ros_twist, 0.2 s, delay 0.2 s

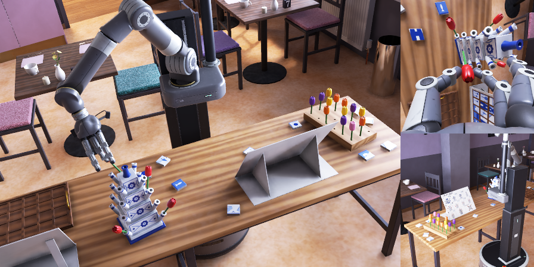R 429 -386 298, 32 29 -90, 94 4 35, 22, tips 0 -24 175, 30 95 176, 0 22 178, -30 95 176. Base. Camera 1730 -144 1296, -79 9 -60, 19 98 -10

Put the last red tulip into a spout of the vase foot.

twist: {linear: {x: 0.055, y: -0.175, z: -0.131}, angular: {x: 0.08, y: 0.00, z: -0.14}}
gripper: {position: 0.008}
thumb: {thumb_x: 0.000, thumb_y: 0.000, thumb_z: 0.000}
index: {index_x: 0.000, index_y: 0.000, index_z: 0.000}
middle: {middle_x: 0.000, middle_y: 0.000, middle_z: 0.000}
ring: {ring_x: 0.000, ring_y: 0.000, ring_z: 0.000}
cmd_vel: {linear: {x: 0.000, y: 0.000}, angular: {z: 0.00}}
